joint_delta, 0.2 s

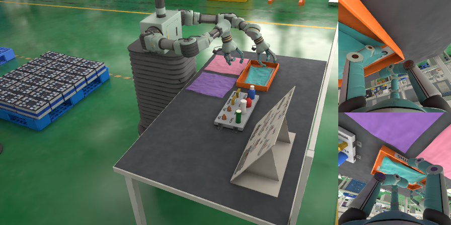R joints 97 24 -87 99 -136 110 130, 559 -73 125, 31 0 -95, 0 100 0, 54, tips 0 23 116, 35 21 147, -36 21 146. L joints 83 26 -82 72 -145 83 114, 726 179 46, 53 0 -85, 0 100 0, 56, tips 0 -26 111, 36 -20 147, -35 -20 146. Torso joints 253. Base. Camera 1060 -1712 990, -43 69 -58, 88 47 -9

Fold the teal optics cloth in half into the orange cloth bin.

R500500500500500500500501t500500498i500500500m500500500 L491500501498496492504500t500500499i500500500m500500500 B500500500
